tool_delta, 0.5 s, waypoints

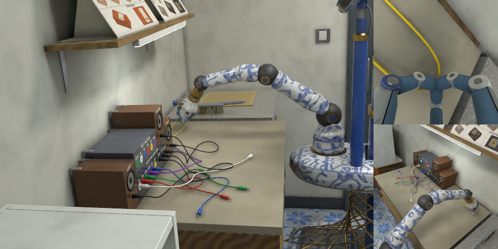R -82 654 2115, -46 83 31, 14 -27 95, 0, tips 0 -7 133, 6 4 134, -6 5 133. Base. Camera 687, -3 30 95, 100 8 0

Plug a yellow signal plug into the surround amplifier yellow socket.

R410494445487492523500t500511492i486492488m513491489 B500500500
